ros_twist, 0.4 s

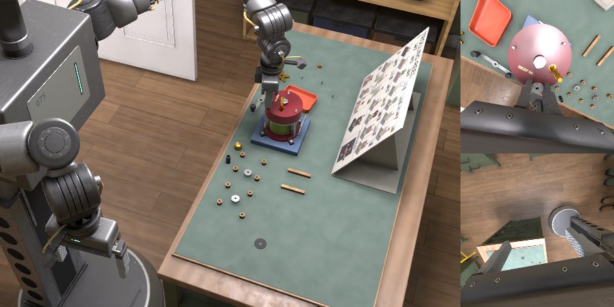R 441 -371 458, 0 0 -100, -99 -10 0, 110. L 509 438 160, 0 0 -100, 29 -96 0, 22. Base. Camera 868 -813 1418, -23 61 -76, 93 37 2

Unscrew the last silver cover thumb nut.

right_twist: {linear: {x: 0.000, y: 0.000, z: 0.000}, angular: {x: 0.00, y: 0.00, z: 0.00}}
right_gripper: {position: 0.110}
left_twist: {linear: {x: -0.001, y: -0.001, z: 0.000}, angular: {x: 0.01, y: 0.00, z: 0.35}}
left_gripper: {position: 0.036}
cmd_vel: {linear: {x: 0.000, y: 0.000}, angular: {z: 0.000}}
